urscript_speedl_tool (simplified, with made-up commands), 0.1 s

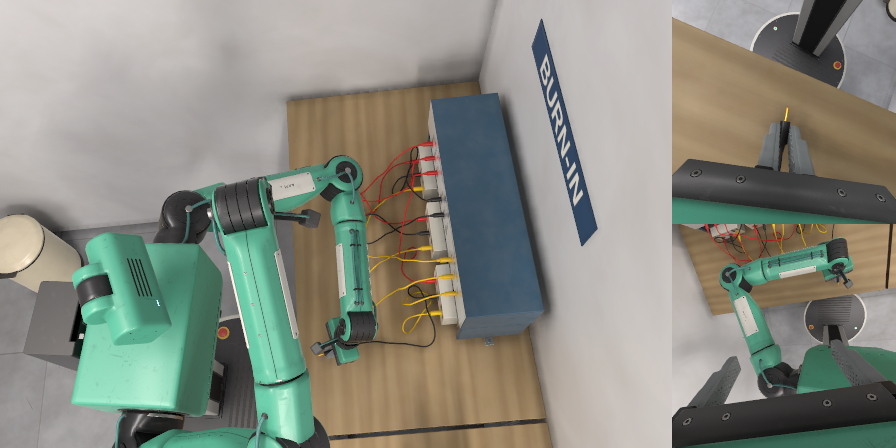R -194 961 403, -2 97 26, 6 26 -96, 110. L -135 1580 298, -39 91 -10, -29 -2 96, 11. Base. Camera 1611, -7 92 39, 100 8 0

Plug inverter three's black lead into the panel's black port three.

right: speedl(in_tool([-0.003, 0.001, -0.001, 0.00, 0.00, 0.00]), a=5)
right: rq_move(0)
left: speedl(in_tool([-0.043, 0.069, -0.174, 0.15, -0.36, -1.36]), a=5)
left: rq_move(254)
set_base([0.000, 0.000, 0.00])
